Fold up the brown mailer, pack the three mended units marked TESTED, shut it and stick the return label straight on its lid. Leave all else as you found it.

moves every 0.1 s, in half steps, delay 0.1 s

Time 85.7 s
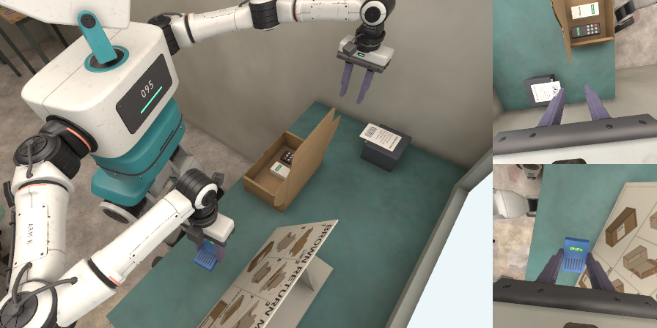C554 R467677313494599487591500458051e417609265 L571651419500600500422500563044e508599456

R573498606502432499500
R573500606502432499500
R575500607501432498500
R575500607501432498500
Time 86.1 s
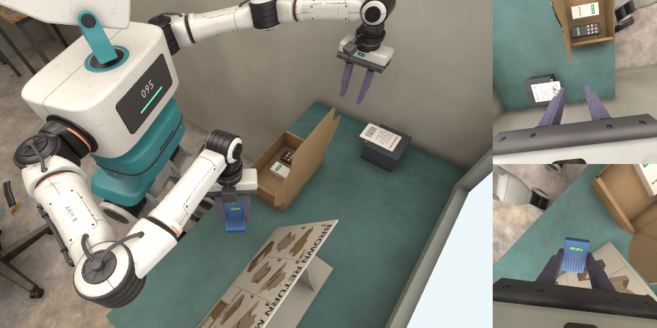C554 R483677336501599486600501508051e440609279 L571651419500600500422500563044e508599456

R577500607502434499500
R576500605502434499500
R573506600501436498500
R569516591501440498500
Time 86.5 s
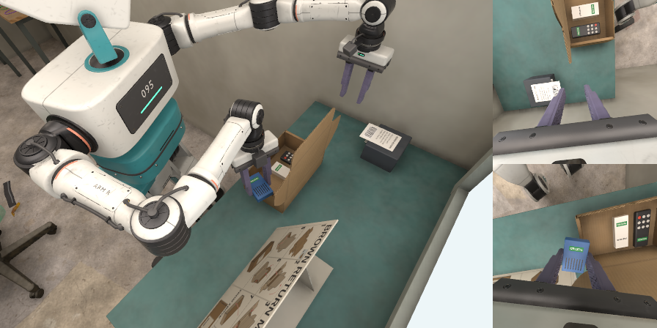C554 R499677360507599488583501556051e457609299 L571651419500600500422500563044e508599456

R555544566501454498500
R537572539502472499500
R524588512502488499500
R511590499
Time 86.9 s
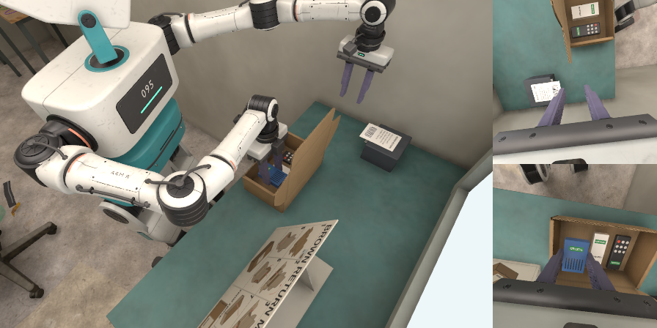C554 R510691373510599491562501578051e464616316 L571651419500600500422500563044e508599456

R503572495501500498500
R501546496501500498513
R501522498
R501508498
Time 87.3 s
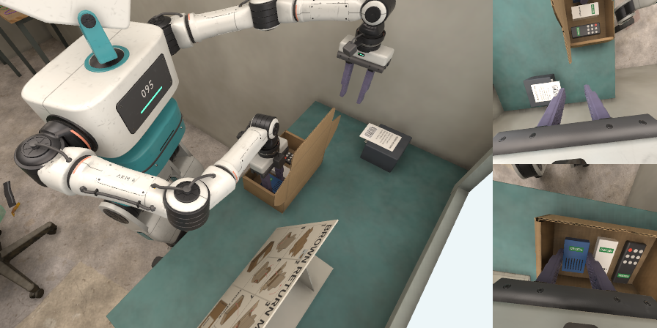C554 R510702373511599491562500578051e463622316 L571651419500600500422500563044e508599456

hold
hold
hold
R500496500
R499482502
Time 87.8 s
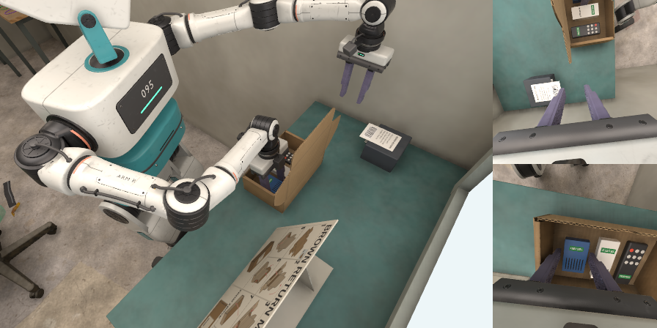C554 R510703372511599492562500578064e463622316 L571651419500600500422500563044e508599456

R498462501
R495432505
R489410503500502500480
R482410491500512500500
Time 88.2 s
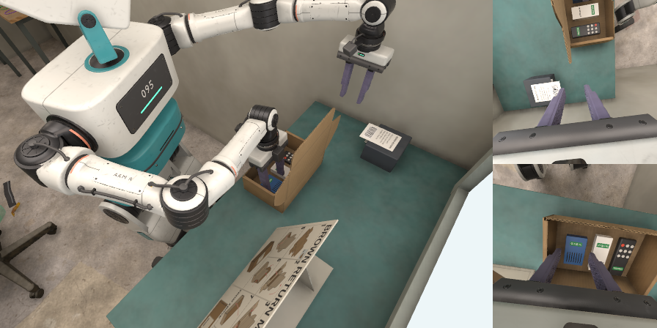C554 R509689373511599492563499578064e463615314 L571651419500600500422500563044e508599456

R474424472502526501500
R466452448504542501500
R459478427506556502500
R454490417508564502500
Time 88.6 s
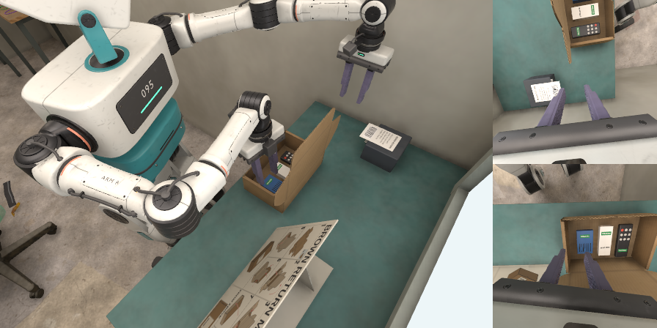C554 R503677365509599491580498560044e461610307 L571651419500600500422500563044e508599456

R455494414507568504500
R460490415505568503500
R469478421506568502500
R485458432506568502500
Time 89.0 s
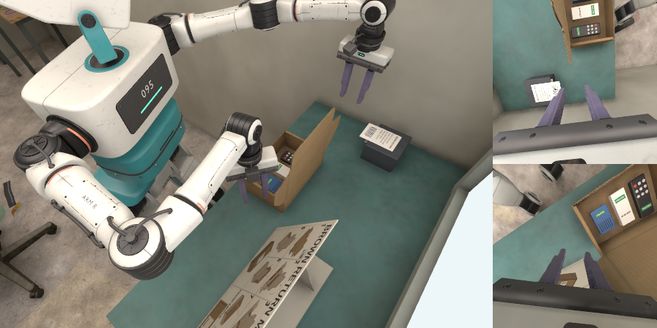C554 R493674344504600494600496506044e447609286 L571651419500600500422500563044e508599456

R501438440506568502500
R514426446506566502500
R519422451506564502500e483462487
R519430458506558502500e489460495
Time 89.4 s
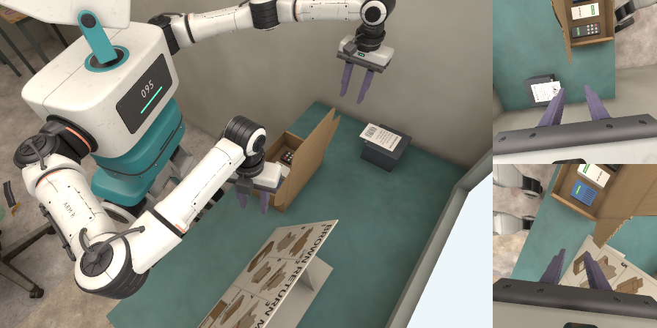C554 R495661333501600498593498462044e443605282 L571651419500600500422500563044e508599456

R515442467504546501500
R509468482502526501500
hold
R500500500
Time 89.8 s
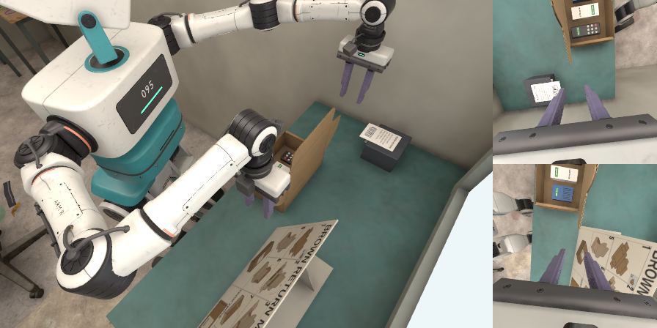C554 R498651327500600500578500437044e440599280 L571651419500600500422500563044e508599456

hold
R503502503 L497500497
R518508517500500500500 L485506479
R532516535501500502500 L471514461499498502500
